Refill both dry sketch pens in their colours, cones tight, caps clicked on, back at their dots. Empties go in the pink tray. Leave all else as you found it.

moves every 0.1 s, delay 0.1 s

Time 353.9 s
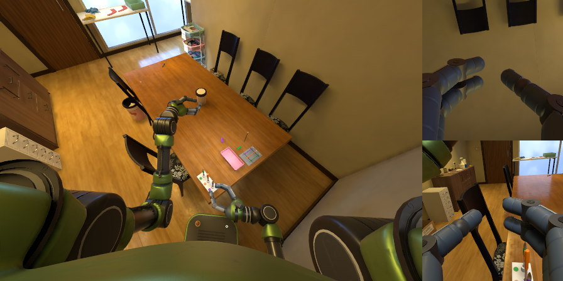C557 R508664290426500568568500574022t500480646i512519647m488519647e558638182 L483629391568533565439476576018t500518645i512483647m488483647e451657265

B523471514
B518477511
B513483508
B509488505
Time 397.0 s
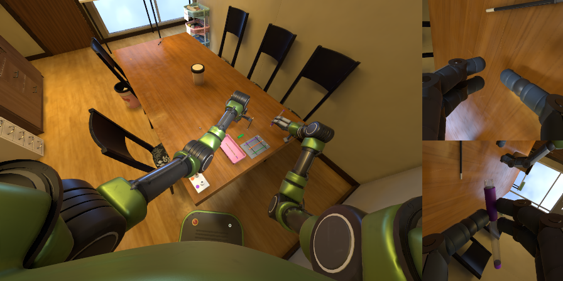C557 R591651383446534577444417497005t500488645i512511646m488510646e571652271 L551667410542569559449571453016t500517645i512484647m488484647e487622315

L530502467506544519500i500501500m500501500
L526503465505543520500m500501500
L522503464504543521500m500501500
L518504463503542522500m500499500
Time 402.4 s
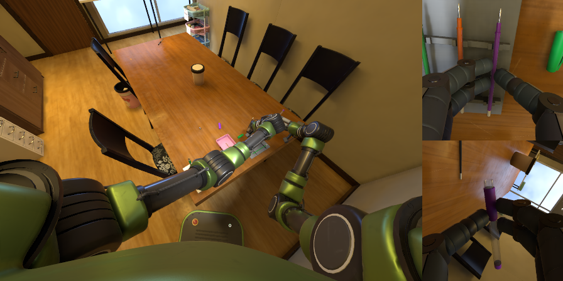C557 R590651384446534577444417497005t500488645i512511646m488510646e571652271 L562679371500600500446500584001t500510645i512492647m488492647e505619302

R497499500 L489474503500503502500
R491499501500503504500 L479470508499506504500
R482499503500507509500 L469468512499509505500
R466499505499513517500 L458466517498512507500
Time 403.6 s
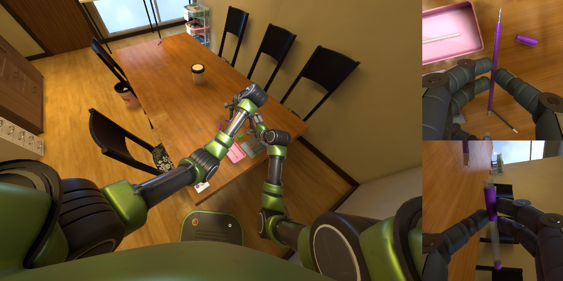C557 R555650392476509597508401511005t500488645i512511646m488510646e558656259 L527647387478598500478495598001t500510645i512492647m488492647e491626308

R473499504500510514500 L474480512499509506500
R485499502 L486487508
L495493505500503502500
L502498502
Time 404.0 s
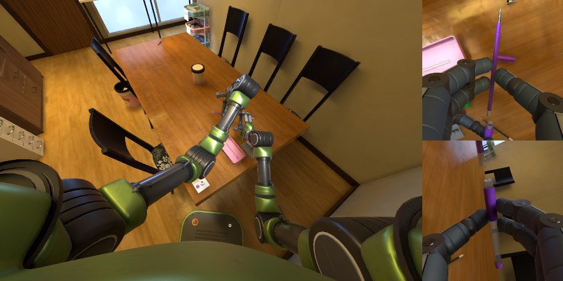C557 R544650394489506599529405509005t500488645i512510646m488510646e556656257 L518640392472596501490496599001t500510645i512492647m488492647e489625311

L504500500
L504500499
L502500499
hold
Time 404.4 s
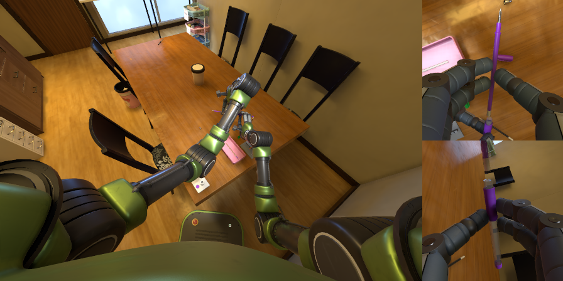C557 R544650394489506599530405509005t500488645i512510646m488510646e556656258 L518640392471596502491495599001t500510645i512492647m488492647e489624311

hold
hold
L499499499500501500500
L499499500
L500500501
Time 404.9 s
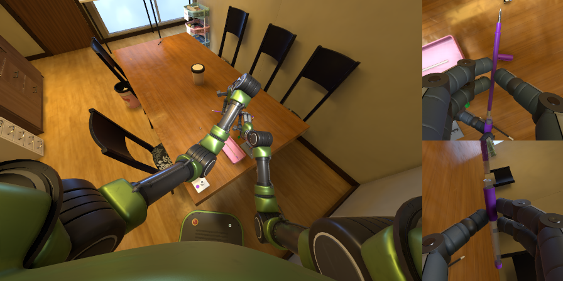C557 R544650394489506599530405509005t500488645i512510646m488510646e556656258 L519640392471596502491495600001t500510645i512492647m488492647e489624311

L500500501500501501500
L500500501
L500499501500502501500
hold
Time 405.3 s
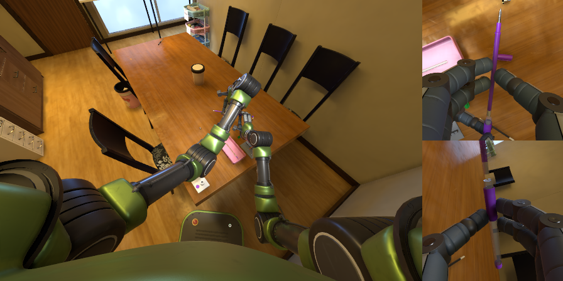C557 R544650394489506599530405509005t500488645i512510646m488510646e556656258 L519640393470595502492496600001t500510645i512492647m488492647e490624312

hold
hold
L500500499500500499500
L501500499
L503500499
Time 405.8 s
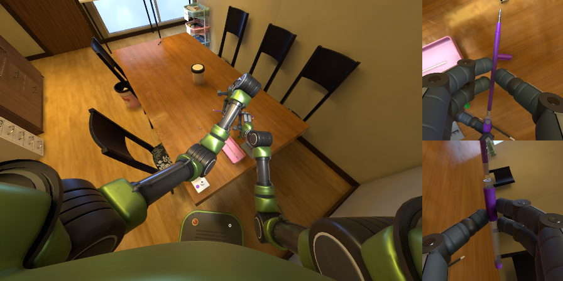C557 R544650394489506599530405509005t500488645i512510646m488510646e556656258 L519640393470595502493496600001t500510645i512492647m488492647e490624312

L505501499
L509502499
L513503500
L516504500
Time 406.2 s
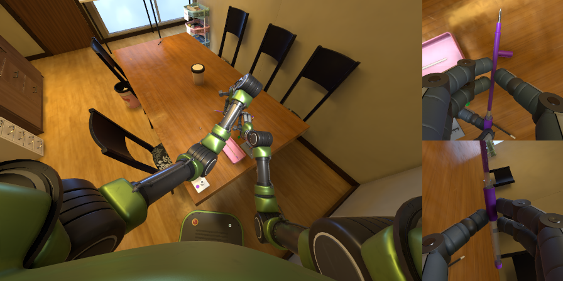C557 R544650394489506599530405509005t500488645i512510646m488510646e556656258 L521641393470595502493496600001t500510645i512492647m488492647e490623312

L517505501
L515504500
L511502500
L506501499
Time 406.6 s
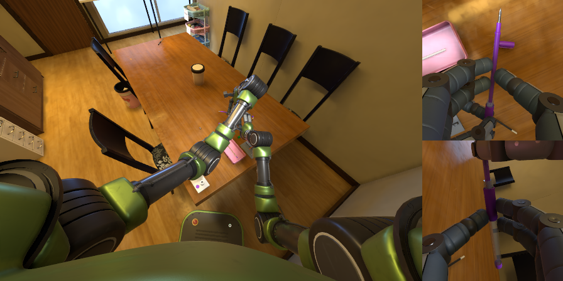C557 R544650394489506599530405509005t500488645i512510646m488510646e556656258 L527642394470595502493496600001t500510645i512492647m488492647e493621312

hold
L500500499
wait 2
Lt500496498i500503499m500503499
Lt500499500i500501500m500501500
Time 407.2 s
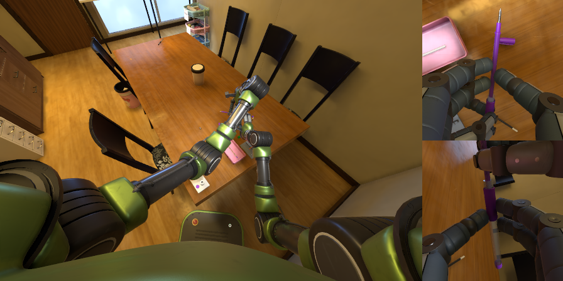C557 R544650394489506599530405509005t500488645i512510646m488510646e556656258 L528643394470595502493496600001t500510645i512492647m488492647e494620312

Lt500501500i500499500m500499500
Lt500502500i500498500m500498500
Lt500503500i500496500m500496500
Lt500504500i500495500m500495500
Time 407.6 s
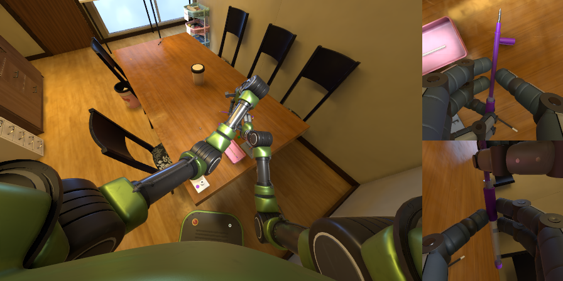C557 R544650394489506599530405509005t500488645i512510646m488510646e556656258 L528643394470595502493496600005t500512646i512490647m488490647e494620312

Lt500505500i500494500m500494500
Lt500504500
hold
hold
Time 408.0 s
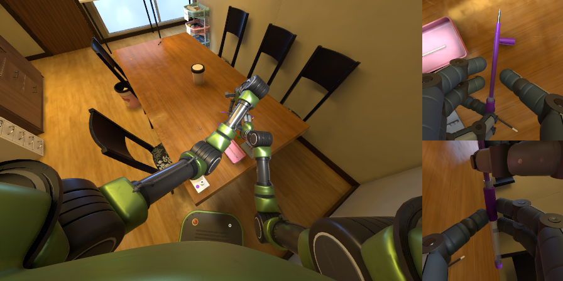C557 R544650394489506599530405509005t500488645i512510646m488510646e556656258 L528643394470595502493496600016t500517646i512484647m488484647e494620312

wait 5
L500495499
L501491499
L503483500500499499500
L503478501500498498500t500501500i500499500m500499500
L498476506501493494500
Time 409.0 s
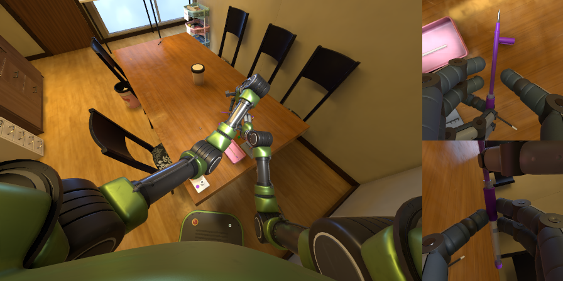C557 R544650394489506599530405509005t500488645i512510646m488510646e556656258 L529641394471596502493496600016t500517646i512484647m488484647e495619313

R499498499500500501500 L490480511501488489500t500503500i500497500m500497500
R498496499498498503500 L479485519502480482500
R496493500496496507500 L470491525503473476500t500503500i500497500m500497500
R493488501493492513500 L462496529503468472500t500503500i500497500m500497500
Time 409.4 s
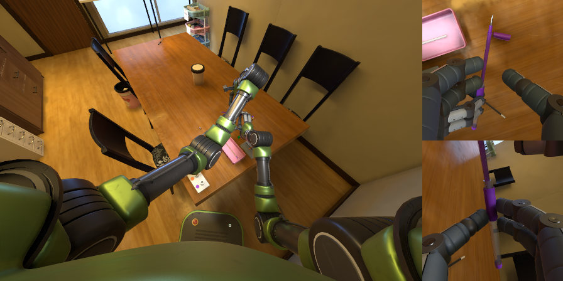C557 R544650394489506599531405509005t500488645i512510646m488510646e556656258 L527634397481598500481496598021t500519646i512482647m488482647e493615317

R490483501490489519500 L459499531504465471500t500503500i500497500m500497500
R488479502487486523500 L459501531504464471500t500503500i500496500m500496500
R487477502486484525500 L459502531504463471500t500503500
R487476502485482526500 L460503531504462472500t500504500i500496500m500496500
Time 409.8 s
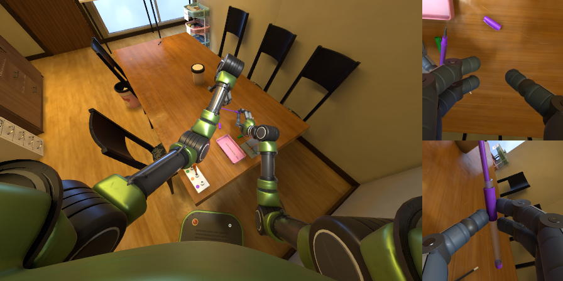C557 R541645394476513596546414523005t500488645i512510646m488510646e557655264 L516634408513599503445505584027t500523646i512478647m488478647e482617323

R487476502485482527500 L460504530504462472500
R487475502485482527500 L460506530503461473500t500504500i500496500m500496500
R487476502485483527500 L461507530503461473500
R488476502485483527500 L461509529503460474500t500503500i500496500m500496500
